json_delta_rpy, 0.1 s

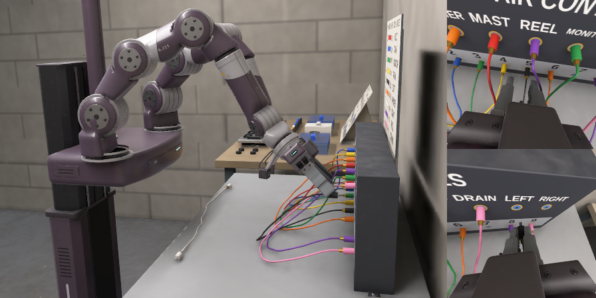R 609 -173 177, 70 -24 -67, 0 -94 34, 12. L 595 36 141, 71 6 -70, 1 -100 -8, 29. Base. Camera 667 -1245 510, -27 94 -21, 96 26 -3

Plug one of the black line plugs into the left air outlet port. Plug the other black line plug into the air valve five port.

{"right": {"grip": 0.00}, "left": {"position": {"x": -8.2, "y": 4.1, "z": 15.7}}}
